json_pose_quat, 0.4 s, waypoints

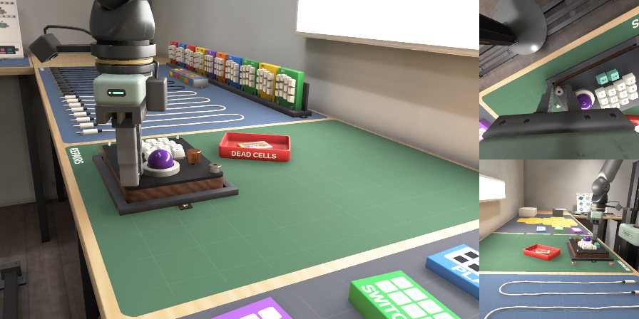R 171 -341 46, 0 -1 -100, 93 -36 0, 24. Base. Camera -315 -247 235, 84 -42 -34, -43 -90 3
{"arm": {"position": [0.171, -0.341, 0.046], "rotation": [0.002, 0.824, 0.567, -0.002], "gripper": 0.024}, "base": [0.000, 0.000, 0.000]}

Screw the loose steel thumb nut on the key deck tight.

{"arm": {"rotation": [0.000, 0.472, 0.881, -0.002]}}
